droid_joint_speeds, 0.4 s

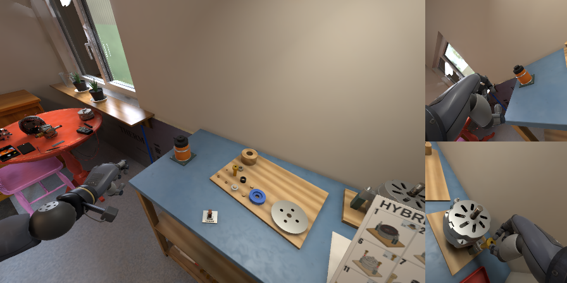R joints 112 110 -102 76 96 -63 -26, 335 -733 194, 1 0 -100, 98 -18 1, 2, tips 15 34 123, 16 60 125, 6 43 71, -10 40 63, -21 40 58. L joints 62 75 -84 129 -4 -42 87, 539 242 177, 56 -12 -82, -80 18 -57, 16, tips 17 -25 106, 17 -68 108, 6 -44 74, -10 -40 66, -22 -39 60. Torso joints 753. Base. Camera 137 -9 618, 79 -8 -60, -10 -99 0

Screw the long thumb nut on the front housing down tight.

[0.00, 0.00, -0.04, -0.01, 0.02, 0.04, -0.01, 1.00, 0.001, 0.019, -0.005, 0.003, -0.019, -0.006, 0.000, 0.003, -0.012, 0.000, 0.003, -0.011, -0.001, 0.002, -0.010, 0.00, -0.01, 0.00, 0.00, 0.01, 0.00, -0.01, 0.84, 0.000, 0.000, 0.000, 0.000, 0.000, 0.000, 0.000, 0.000, 0.000, 0.000, 0.000, 0.000, 0.000, 0.000, 0.000, 0.000, 0.000, 0.000, 0.000]
